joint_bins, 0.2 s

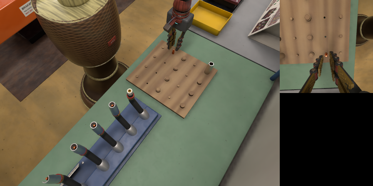R joints -13 14 42 98 0 26 -74, 501 110 59, -1 0 -100, -100 5 1, 21. Torso joints 266. Camera 719 -423 711, -29 33 -90, 82 58 -5

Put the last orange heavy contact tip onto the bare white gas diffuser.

128 135 131 124 128 123 128 40 128
